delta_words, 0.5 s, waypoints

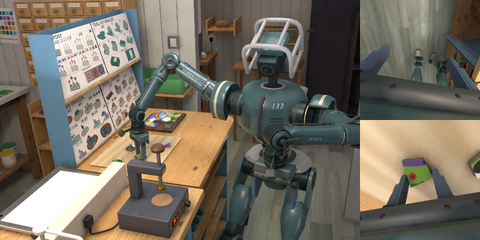R -236 858 1614, 0 100 0, -57 0 82, 45. L 248 676 949, 0 100 0, -82 0 57, 110. Base. Camera 886, -2 39 92, 100 5 0

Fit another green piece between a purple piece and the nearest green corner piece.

R up 25 away 5 tipaway 0 close 3 L up 1 B499500500
